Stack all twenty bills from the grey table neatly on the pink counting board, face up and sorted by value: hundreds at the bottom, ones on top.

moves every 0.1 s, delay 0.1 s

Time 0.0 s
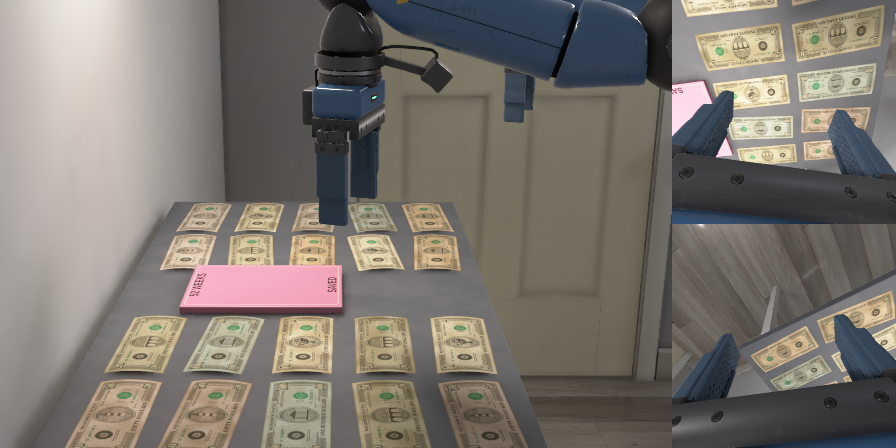C518 R570575625500600500469500405094e637539587 L505575497500600500469500405094e582529480

hold
B501499501
B504498503
B508496506
B513493509
B517491511
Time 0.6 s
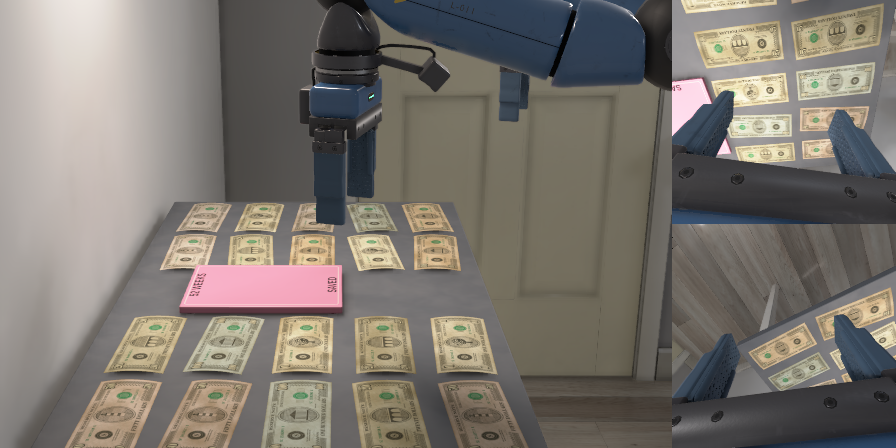C518 R567574626500600500471500404094e635539588 L503575497500600500471500404094e581529481

B520489514
B523487516
B525486518
B528485520
B530484522
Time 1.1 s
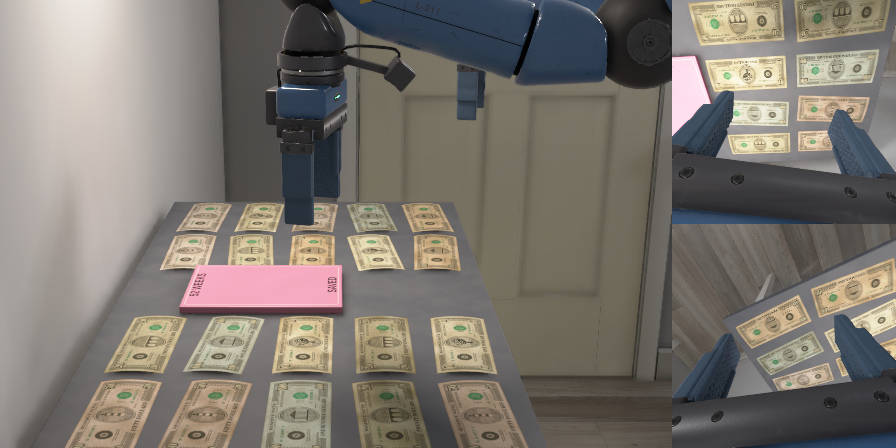C518 R550575630500600500476500403094e621539596 L494575498500600500477500403094e573529485

B532483523
B533482523
B534482524
B534482524
B533482524
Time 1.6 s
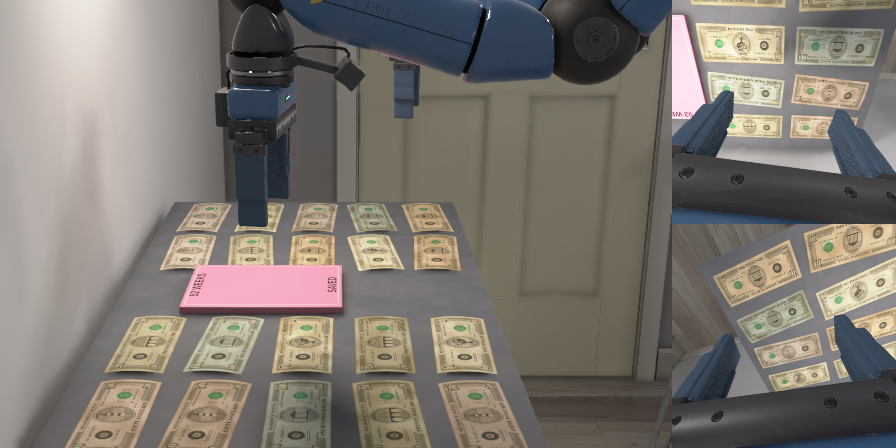C518 R525575633500600500486500401094e599539606 L482575496500600500486500401094e562529491

B532482523
B531483522
B530485521
B527486520
B524487518
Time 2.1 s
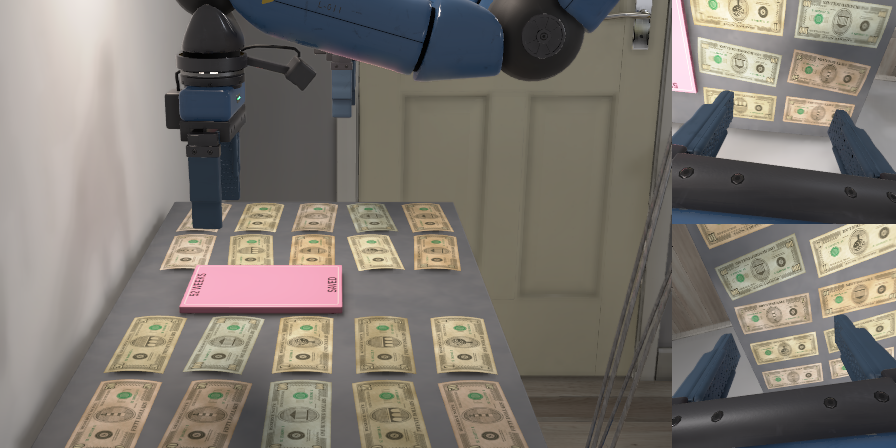C518 R499575635500600500495500400094e573539615 L469575494500600500495500400094e548529497

R501499499 B521488515
B518490513
B515492510
B511494508
B507496505
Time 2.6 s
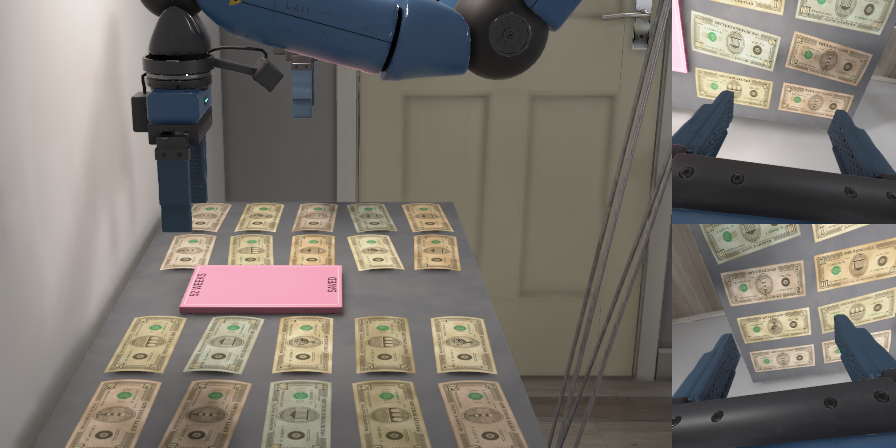C518 R487575634500600500499500400094e562539618 L462575493500600500499500400094e542529499

hold
hold
hold
R502499500500496500484 L501499500500504500484
R501501500500492500500 L500500501500508500500
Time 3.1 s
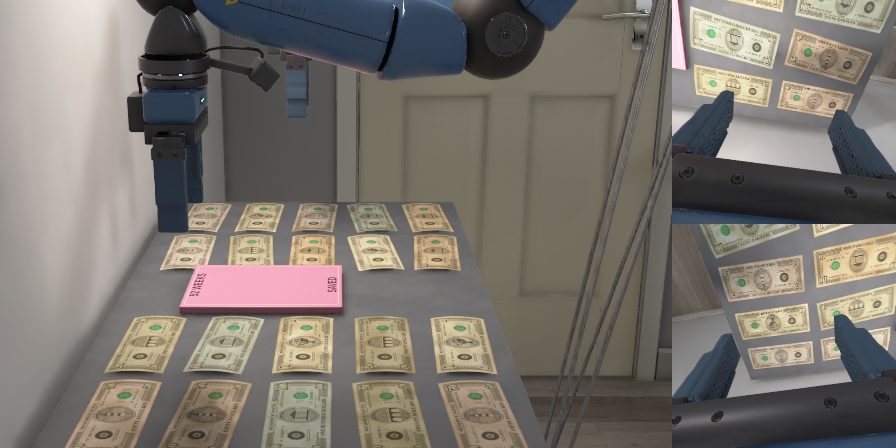C518 R486575634500600500503500400094e560539618 L462575492500600500497500400094e540528499

R501502501500487500500 L500502502500513500500
R502503502500483500500 L500503503500517500500
R506503502500481500500 L501503505500519500500
R510503502500481500500 L503503507500519500500
R513504503500481500500 L504504509500519500500
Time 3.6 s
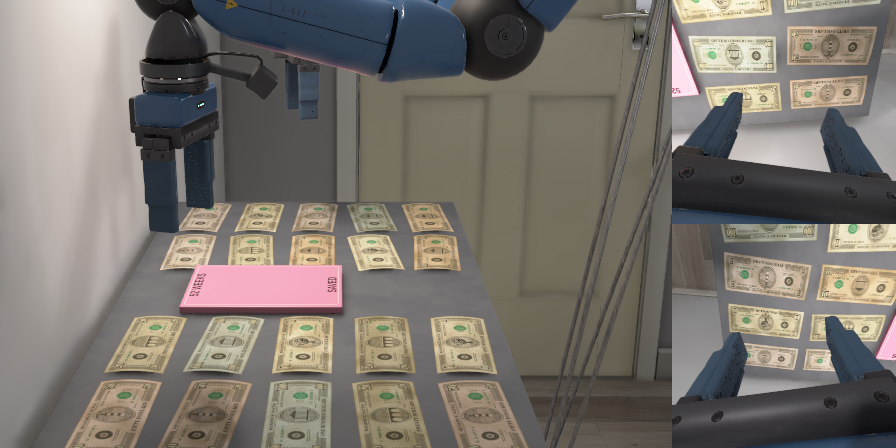C518 R487576635500600500530500405078e562540618 L462577494500600500470500405078e541529500

R514504504500481500500 L504504511500519501500
R516504505500481500500 L504503513500519501500
R518504506500481500500 L505503514500519500500
R520504506500482500500 L505504516500519500500
R521504506500482500500 L505504516500518500500
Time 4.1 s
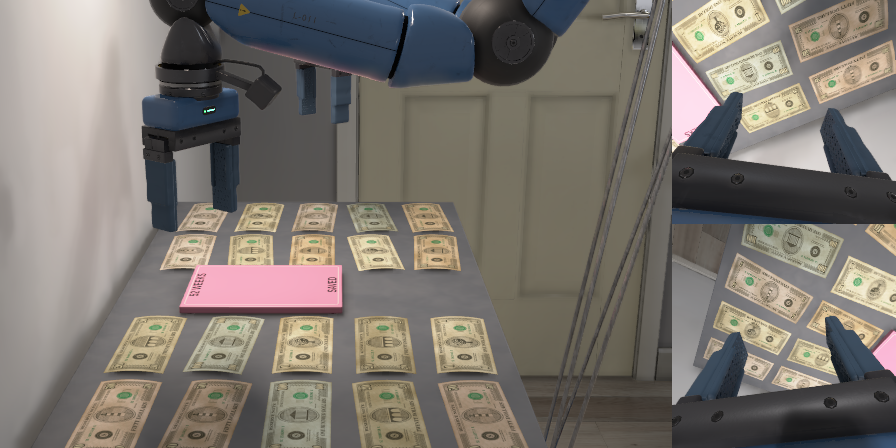C518 R496579638500600500563500422078e569542618 L464579501500600500437500422078e543531502

R521503506500481500500 L505503516500518500500
R520503506500481500500 L506502516500519500500
R519503506500481500500 L506502515500519500500
R519502505500481500500 L505503515500519500500
R518502505501481500500 L504502513500519500500
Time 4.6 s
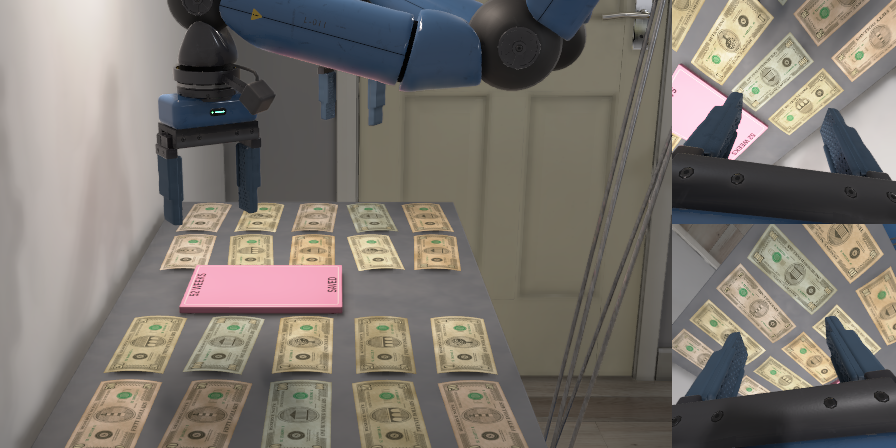C518 R508580641499600500588500453078e581544616 L468581511500600500411500453078e547533506

R515502505501481500500 L503501512500519500500
R512501503500481499500 L503501509500519500500
R510501502500481499500 L503501507500518500500
R507501502500481500500 L502501506500518500500
R504500502500482500500 L501500504500519500500
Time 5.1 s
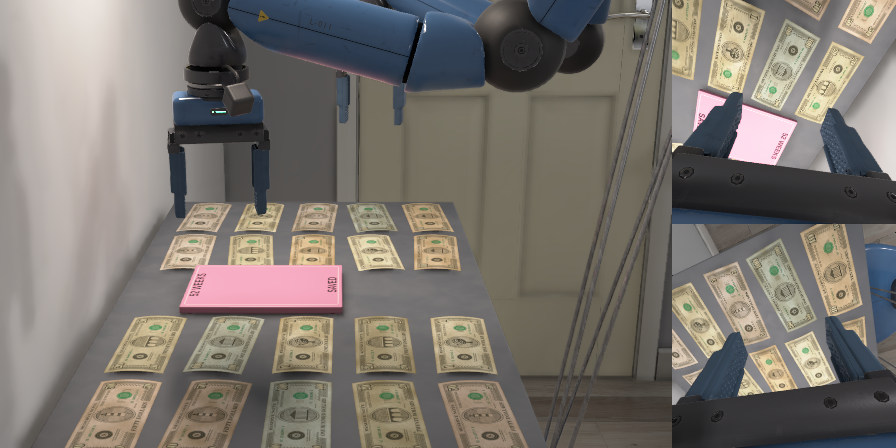C518 R514581643500600500599500485078e585545614 L469581515500600500401500485078e548533508

R502500501500485500500 L501500501500516500500
R501500500500488500500 L500500500500511500500
R500500500500493500500 L500500500500506500500
hold
hold
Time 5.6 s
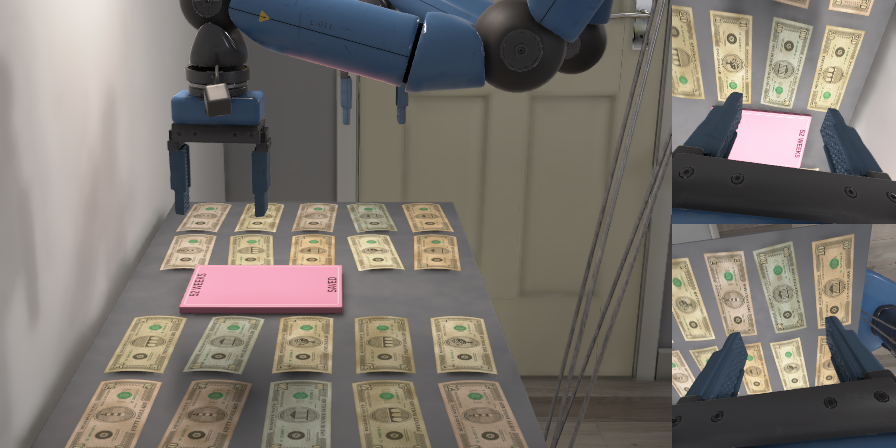C518 R515581643500600500600500507078e586545614 L469581516500600500400500507078e548533508

hold
R501503500e500504500 L500503500e499503500
R501510500e500510500 L500510500e499510500
R500517500e500517500 L500517500e500517500
R500522500e501520500 L500522500e500520500
R500525500e501520499 L500525500e500520500
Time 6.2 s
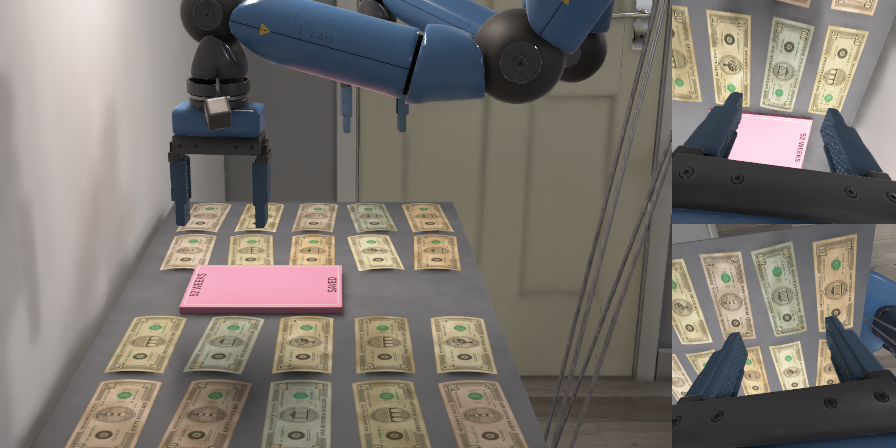C518 R515586643500600500600500507078e586549614 L469586516500600500400500507078e548538508

R500522500e501520500 L500522500e500520500
R500520500e500520500 L501520500e500520500
R500519500e500520500 L501519500e500520500
R500519500e500520500 L500519500e500520500
R500519500e500520500 L500519500e499520500
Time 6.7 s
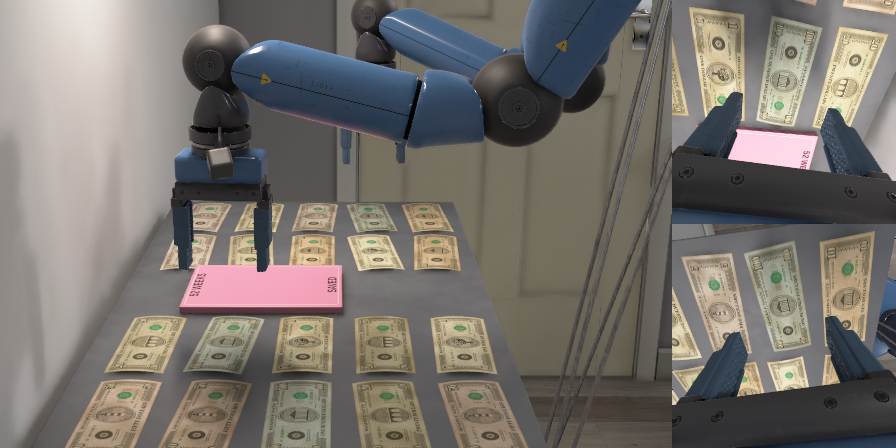C518 R515599643500600500600500507078e587560614 L469599516500600500400500507078e548549508

R500519500e500520500 L500519500e499520500
R500519500e500520500 L500519500e499520500
R500518500e500520500 L500518500e499520500
R500515500e499520500 L500515500e499519500
R500509500e499516500 L500509500e499515500
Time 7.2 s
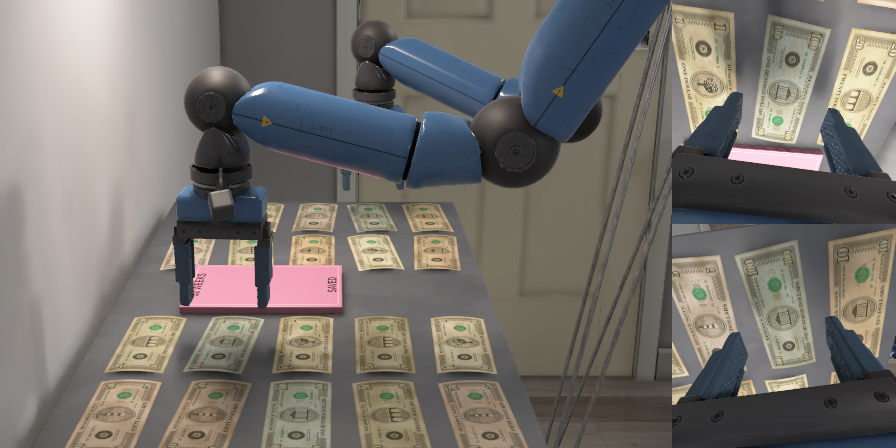C518 R515611643500600500600500507078e586574614 L469611516500600500400500507078e548562508

hold
hold
hold
hold
hold
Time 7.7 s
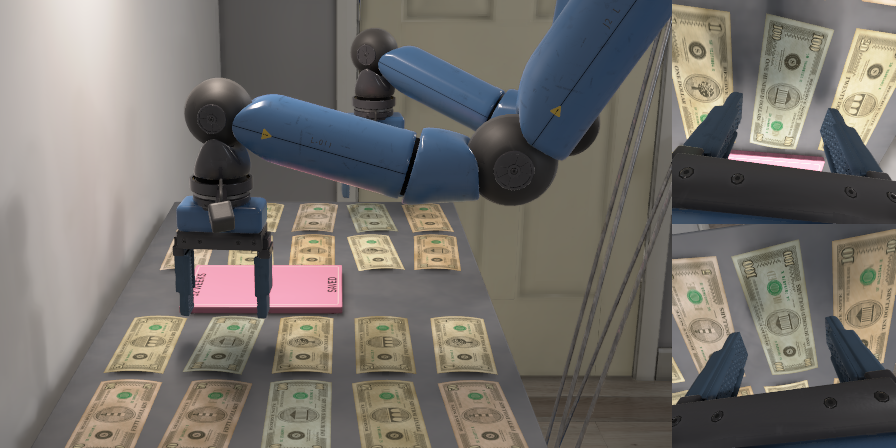C518 R515612643500600500600500507078e586576614 L469612516500600500400500507078e548564508

L500511500500501500500
L499521500500502500500
L499523500
L499519500500501500500
L500512500
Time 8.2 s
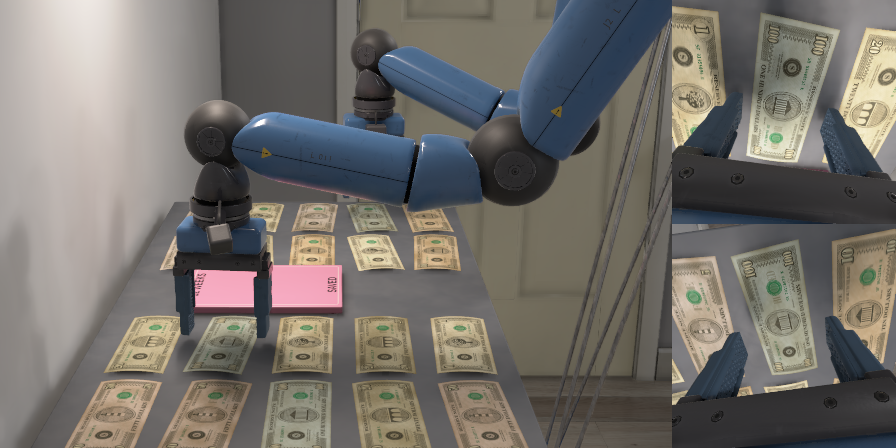C518 R515612643500600500600500507078e586576614 L469620516500600500400500509078e548564508

L500505500500500500476
L500503500
L500504500
hold
hold
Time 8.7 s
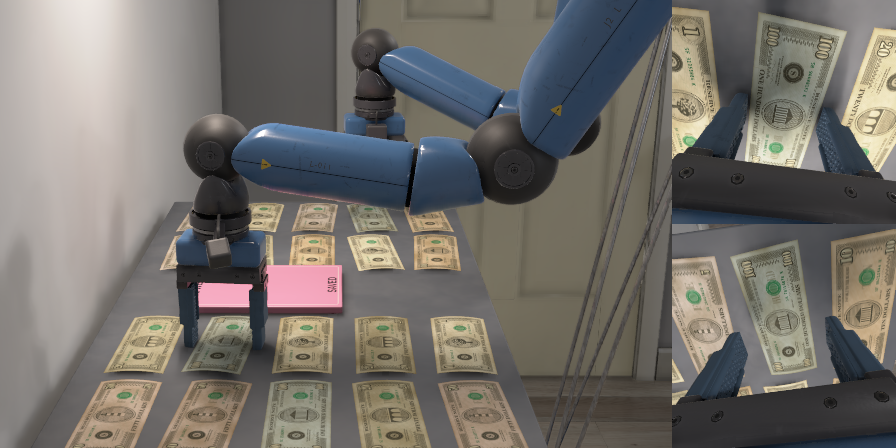C518 R515612643500600500600500507078e586575614 L469622516500600500400500509062e548564508

hold
L500499500500497500500
L500494500500492500500
L500484501500487501500
L501476502500483501500
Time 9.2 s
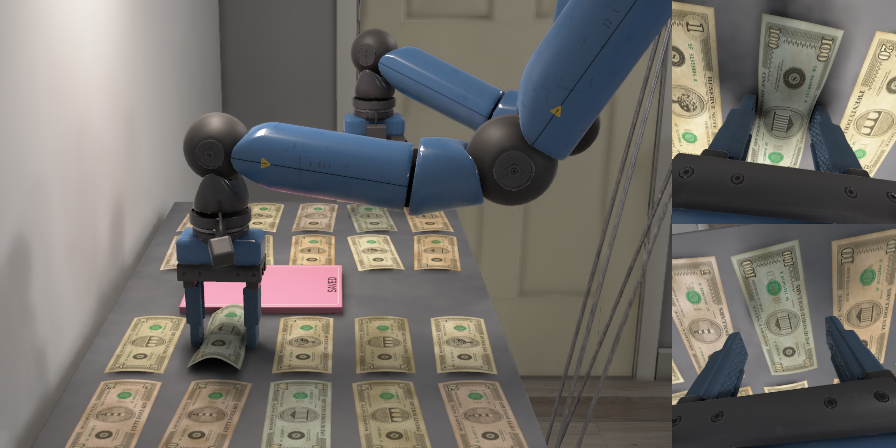C518 R515612643500600500600500507078e586576614 L468620516500600500400500501054e548564508

L501475505500481500500
R501500500 L502478508500481499500
L503484512500482500500
L503490516500482500500
L504494521500481500500
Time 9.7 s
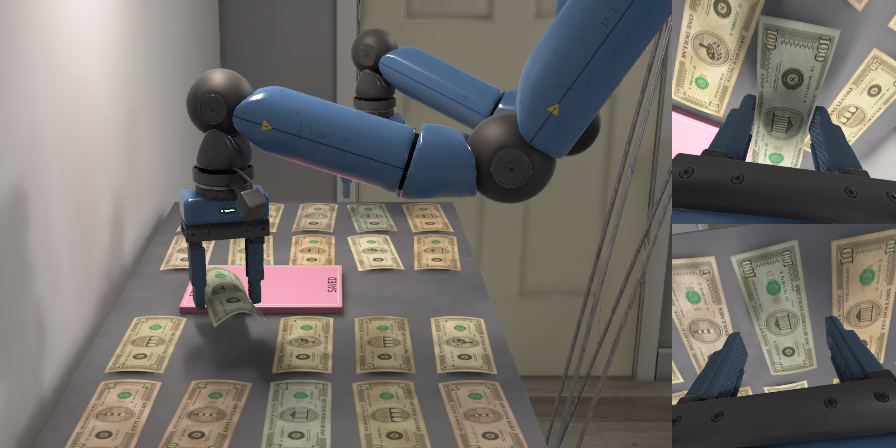C518 R515612643500600500600500507078e586576614 L469609520499600500405499469054e548564510

L505497524500481500500
L506499526500482500500
L507499529501482500500
L507500530501481500500
L506501529500481499500
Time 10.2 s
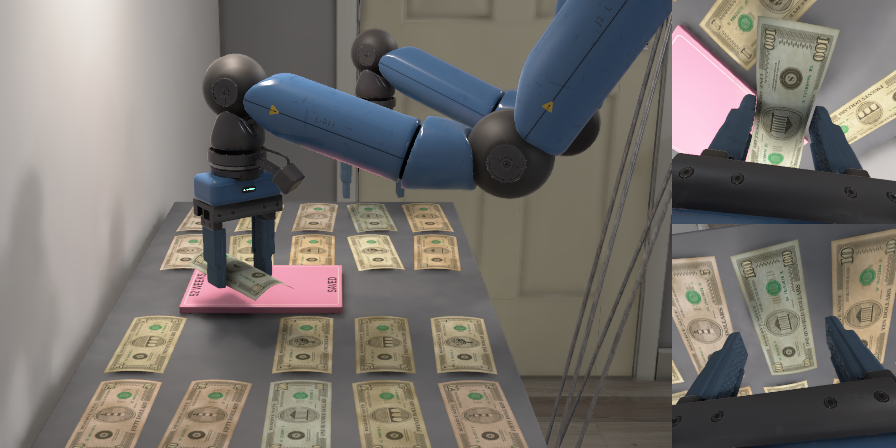C518 R515612643500600500600500507078e586576614 L473607535499600500424500434054e549564516

L506501529500481500500
L506502528500481500500
L506505526501482500500
L505505523501482500500
L505505519500481500500
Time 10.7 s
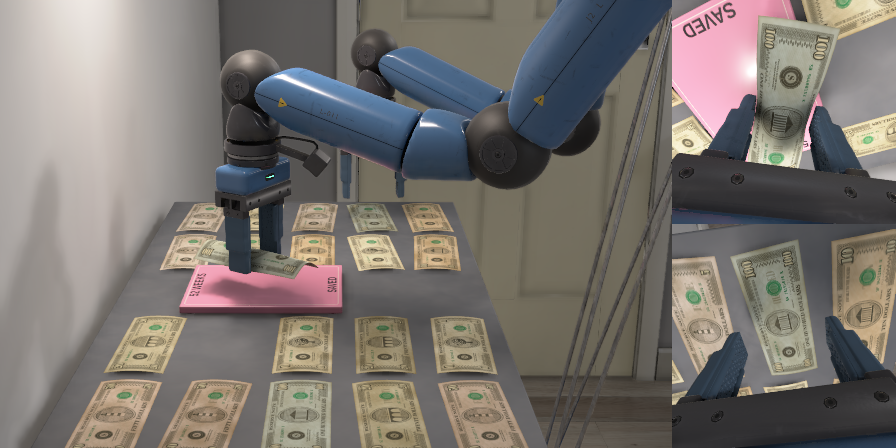C518 R515612643500600500600500507078e586576614 L476609551500600500453500412054e549563522

L503505515500481500500
L502505511501482500500
L502503507501482500500
L501501504500484500500
L501501502500488500500
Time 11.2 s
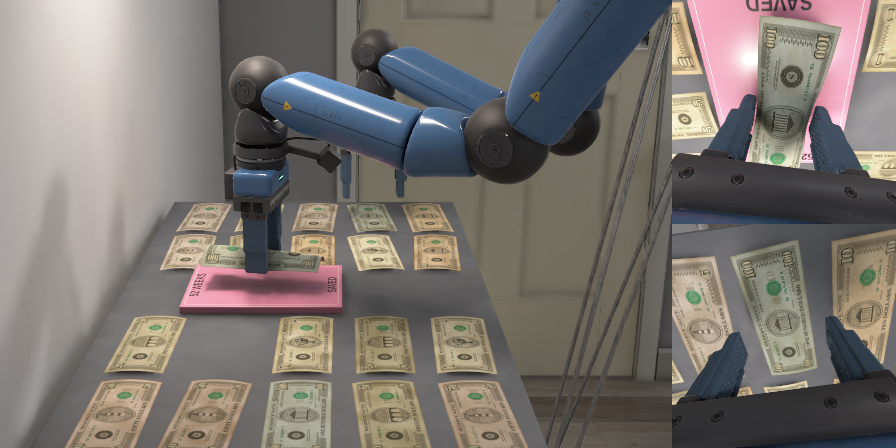C518 R515612643500600500600500507078e586576614 L477611557500600500484500401054e549562524

L500500500500494500500
hold
hold
hold
L500506500
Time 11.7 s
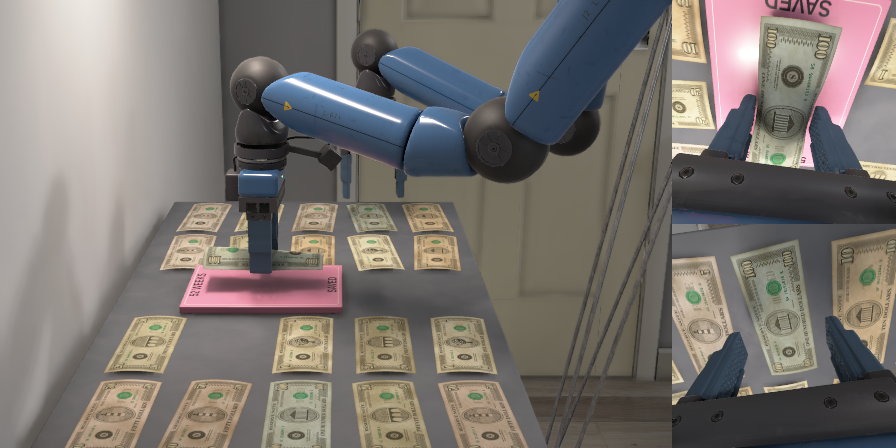C518 R515612643500600500600500507078e586576614 L477612558500600500495500400054e549562524

L500512500
L501513500
L501511500500500500524
L500508501
hold
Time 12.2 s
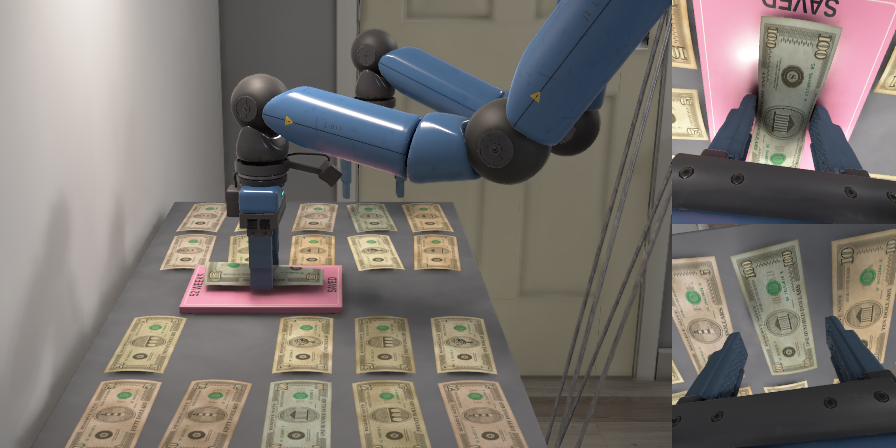C518 R515612643500600500600500507078e586576614 L477618558500600500495500400054e549562524

L500500500
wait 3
L500500500
hold
hold
L500497500500504500500
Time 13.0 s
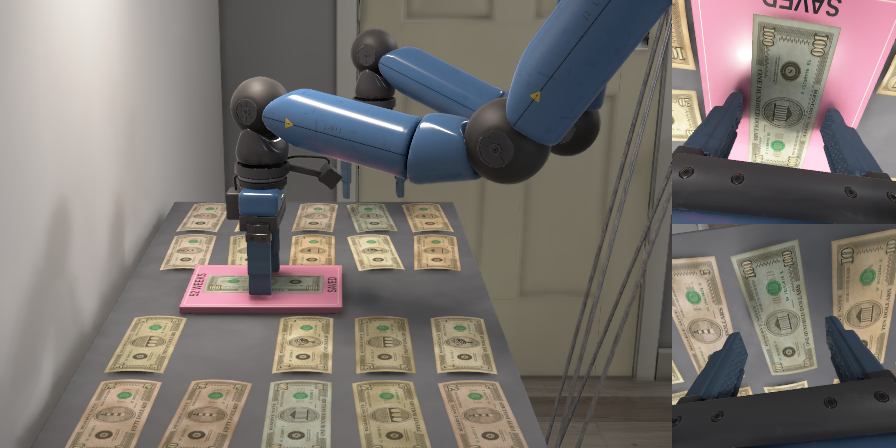C518 R515612643500600500600500507078e586576614 L477618558500600500495500400078e549562524

L500493499500508500500
L501487495500513500500
L502483489500517500500
L504484478500519500500
L506486467500519500500
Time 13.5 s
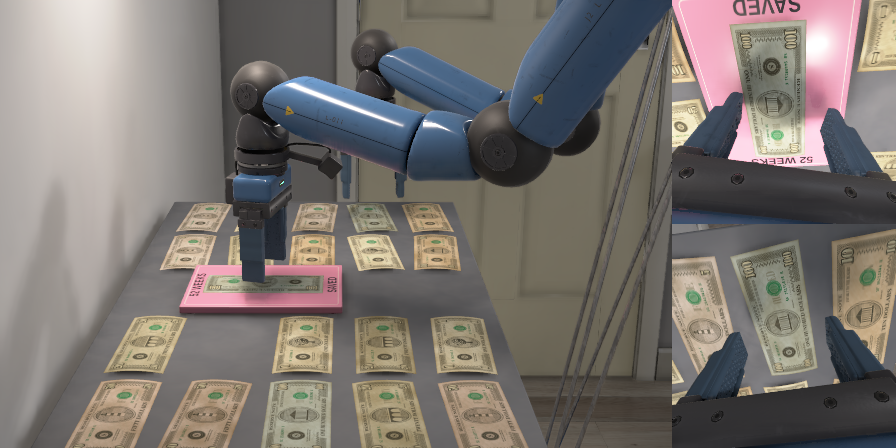C518 R515612644500600500600500507078e586576614 L478611552500600500468500405078e551564521

L507489458500519500500
L507492452500519500500
L508496449500519500500
L508499449499519500500
L508500449499519500500
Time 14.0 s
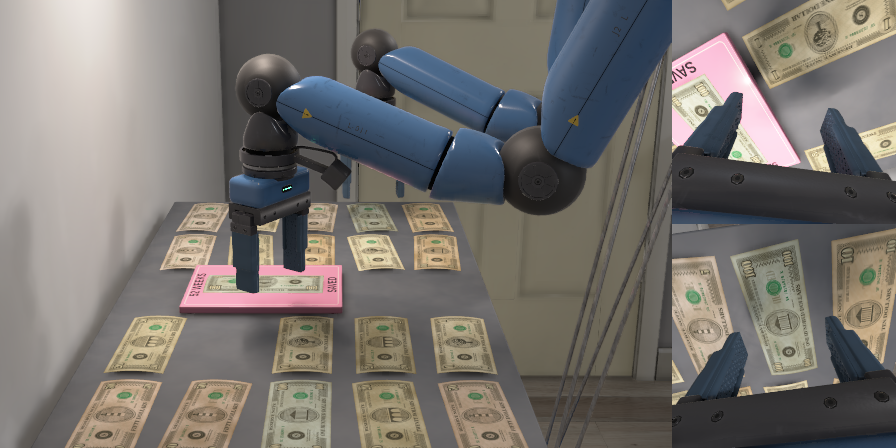C518 R515612643500600500600500507078e586576614 L482607529499600501439500421078e557568512

L508500449499519500500
L508502449499519500500
L508504449499519500500
L508505449500519500500
L508506450500519500500
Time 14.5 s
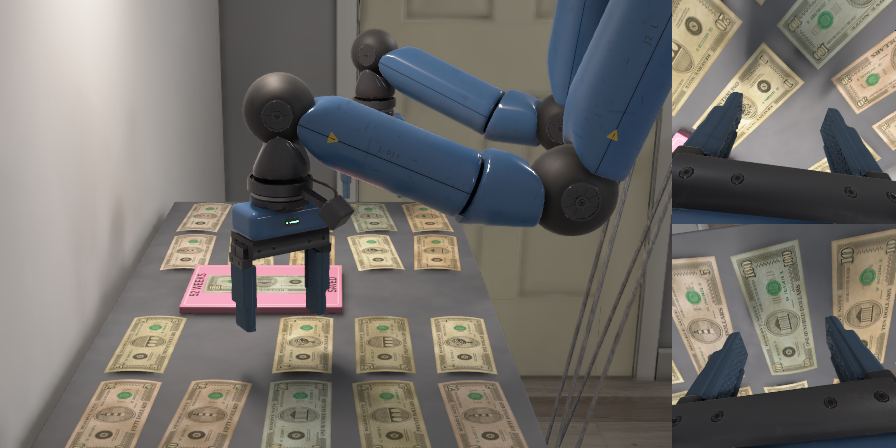C518 R515612643500600500600500507078e586576614 L487609500499600501415500448078e563571503

L508507451499519500500
L507507453499519500500
L506505460499519500500
L505503469499519500500
L503502482499516500500
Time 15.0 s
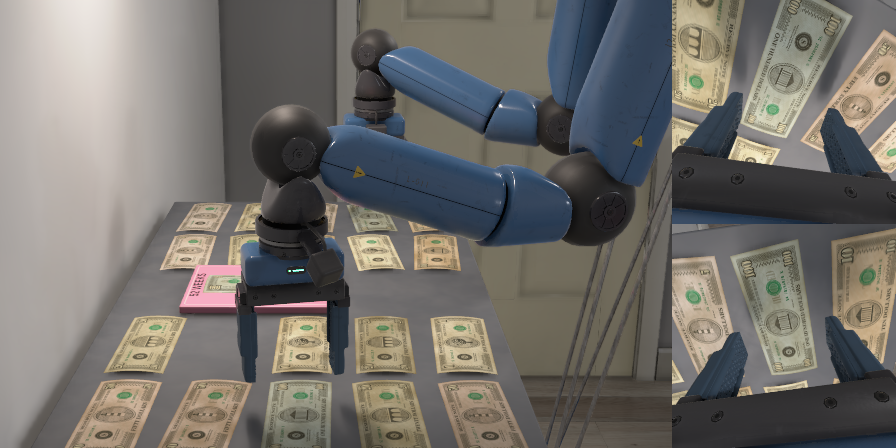C518 R515612643500600500600500507078e586576614 L491612475500600501402500482078e566572496

L501501492499512500500
L500500497
L500499499500502500500
hold
hold
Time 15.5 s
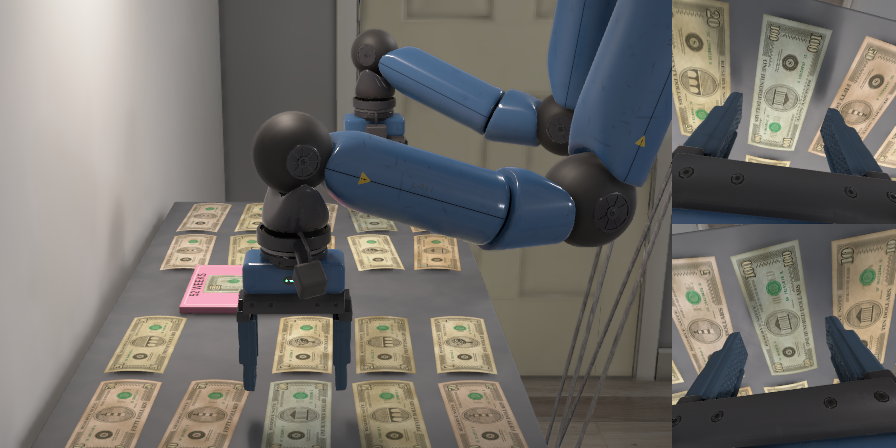C518 R515612643500600500600500507078e586576614 L491612472500600500400500498078e566571495

L500509501
L500519501500502500500
L500521501
L500517501500501500500
L500510501
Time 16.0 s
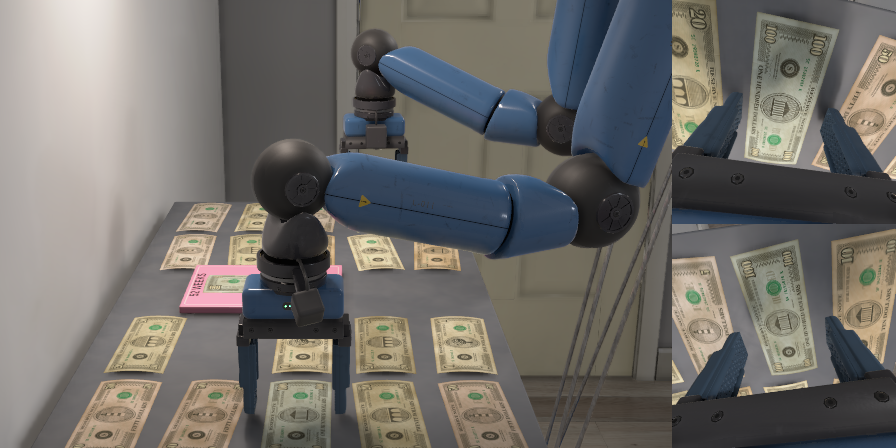C518 R515612643500600500600500507078e586576614 L491621472500600500400500500078e567572496

L500505500500501500476
hold
L501501500
hold
hold
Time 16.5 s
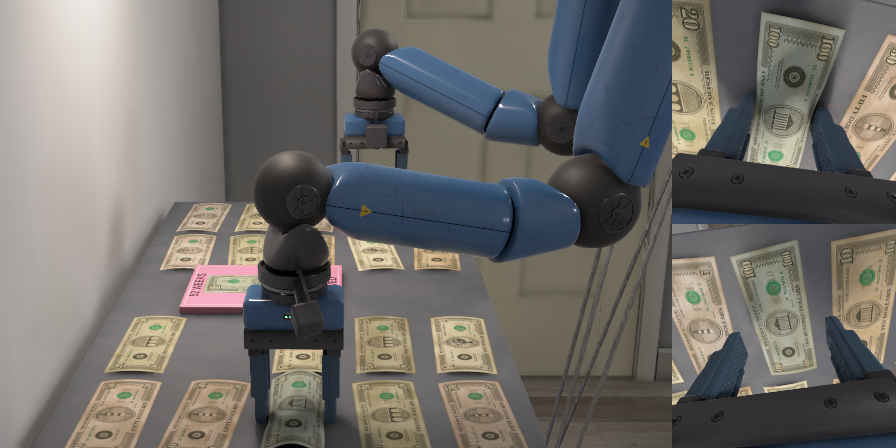C518 R515612643500600500600500507078e586576614 L491622472500600500400500501055e567572496

hold
L500497500500496500500
L500492501500491500500
L499483505500487500500
L498477510500483500500
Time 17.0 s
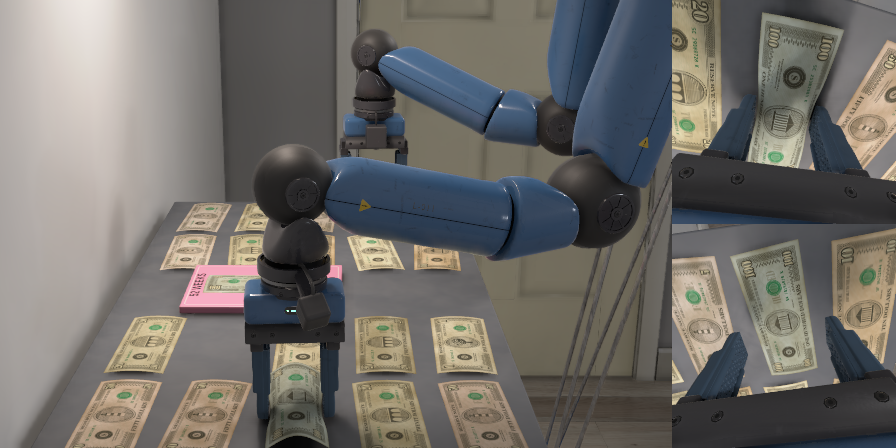C518 R515612643500600500600500507078e586576614 L491619473500600500400500491054e567572496

L497476521500481500500
L495479533500481500500
L493485543500481500500
L492490548500481500500
L492494550500481500500
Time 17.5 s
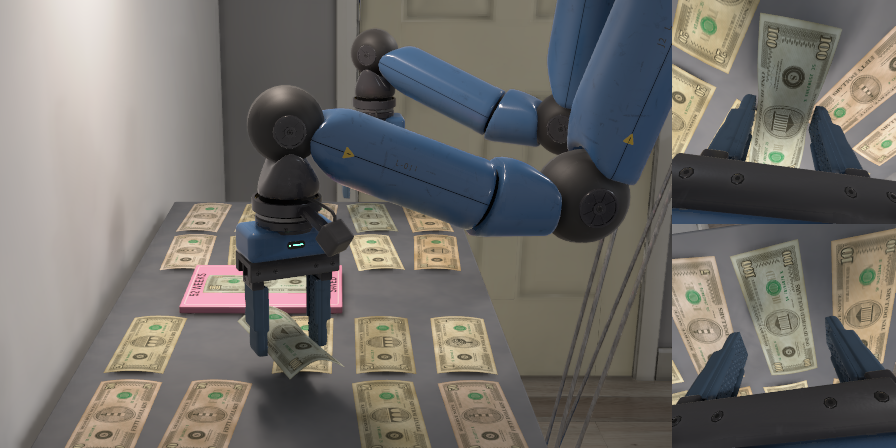C518 R515612643500600500600500507078e586576614 L488608489500600500410500457054e565571499

L492497551501481500500
L493499551501481500500
L492500550501481500500
L492502550501481500500
L492503551501481500500
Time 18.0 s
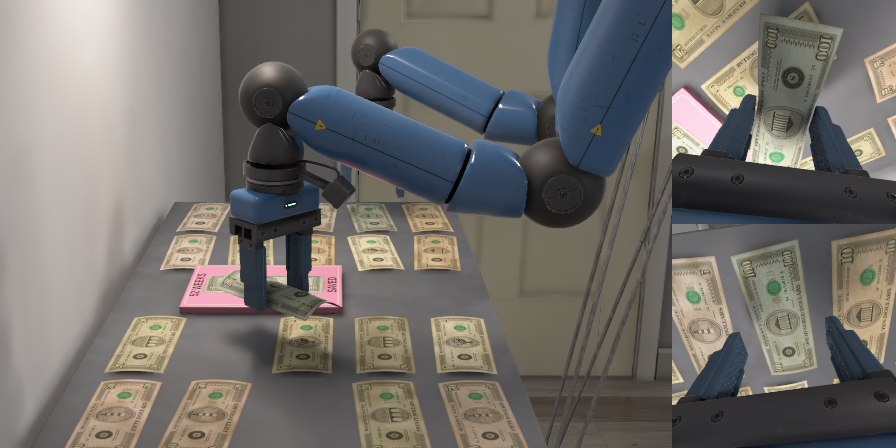C518 R515612643500600500600500507078e586576614 L484607518500600500432500427054e561570507

L492503551500481500500
L492505550500481500500
L492505549501481500500
L492505547501480500500
L493504540501480501500
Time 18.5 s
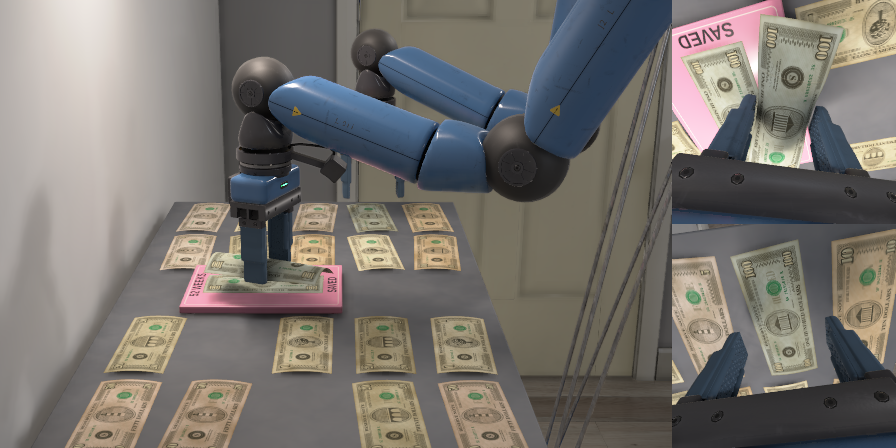C518 R515612643500600500600500507078e586576614 L479610546500600499463500407054e553566517

L495502530501482501500
L498501518501485500500
L499501508500488500500
L500500503500493500500
hold
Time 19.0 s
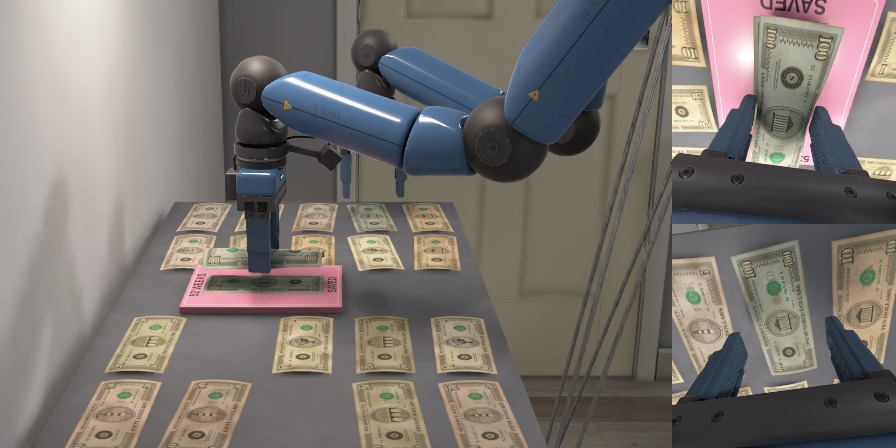C518 R515612643500600500600500507078e586576614 L477611558500600499491499400054e549562524

hold
L500500499
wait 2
R500510499500499500500 L500506500500499500500
R499520499500498500500 L500512500500498500500
R499521500500498500500 L500513500500498500500
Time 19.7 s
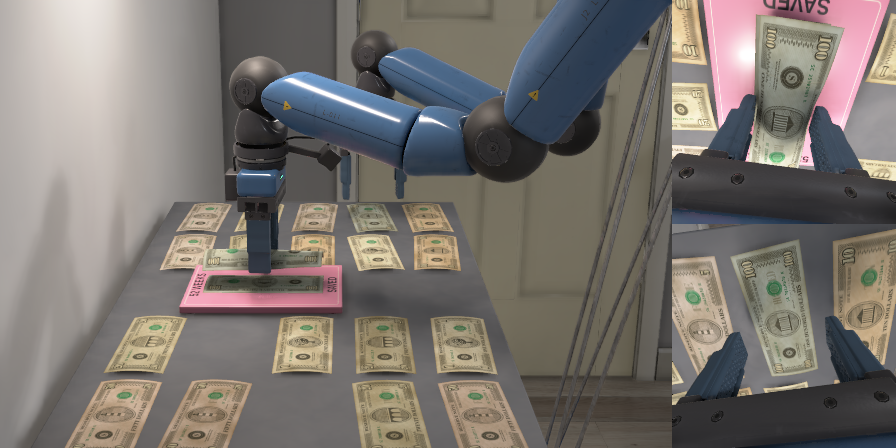C518 R515615643500600500600500508078e587576614 L477613558500600500493500400054e549562524

R500518500 L500511500500498500500
R500512500 L500507500
R500505500500499500476 L500502500500500501524
R500503500 L500501500
R500503500500500500500 L500501500500500500500
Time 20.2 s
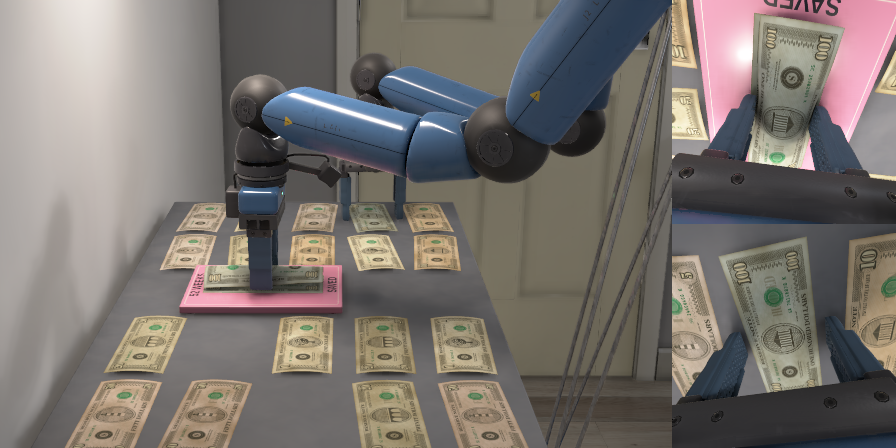C518 R515621643500600500599500510078e588576613 L477617558500600500495500400054e549562524

hold
hold
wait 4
L499500501
hold
hold
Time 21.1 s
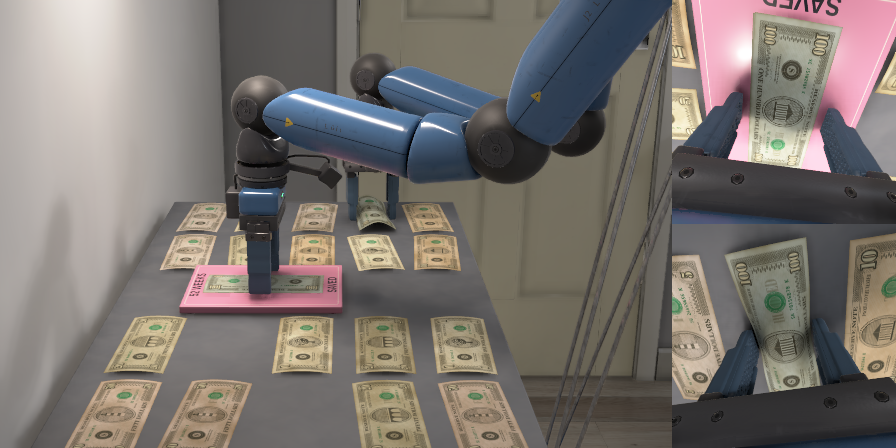C518 R515621643500600500599500510054e588576613 L477618558500600500495500400078e549562524

hold
R500499500500497500500 L499497500500503500500
R500494499500493500500 L499493500500508500500
R498484496500488500500 L500487498500513500500
R496476492500485500500 L500483494500517500500
R493476483500484500500 L499484486500518500500
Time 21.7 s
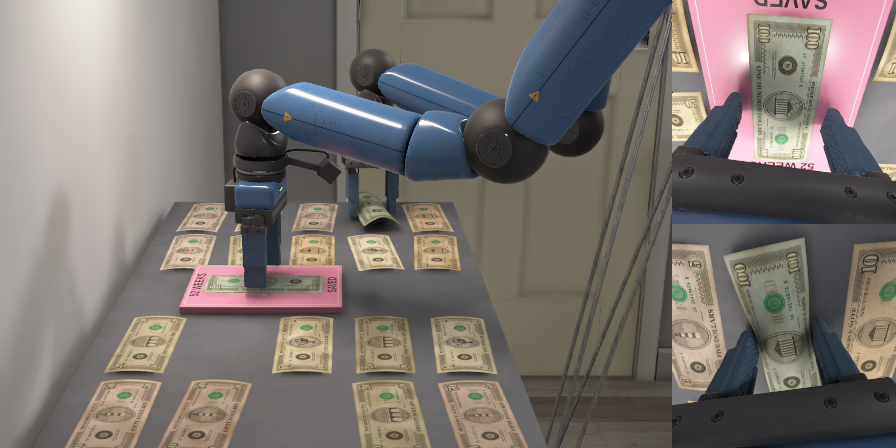C518 R515618642500600500598500521054e587576613 L477615558500600500483500401078e549562524

R488482473500484500500 L498486479500519500500
R484489464500484500500 L497490469500519499500
R481494458500483500500 L496493461500518499500
R480497455500483500500 L495496454500518500500
R479497455499484500500 L495498450500519500500
